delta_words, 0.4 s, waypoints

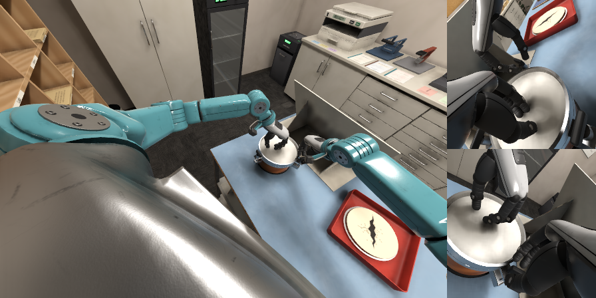R 310 497 310, 0 100 0, 7 0 100, 21, tips 16 25 124, 21 61 125, 4 61 125. L 209 512 372, -1 100 0, -98 -1 17, 18, tips 16 -30 124, 21 -62 125, 5 -63 125. Base. Camera 613, 0 82 57, 100 0 0

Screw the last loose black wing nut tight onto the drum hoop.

R right 2 cw 25 close 6t500508499i500498500m500499499 L left 2 down 16 near 1 tipaway 0 open 1t499500500i500499501m500500500 B500500500
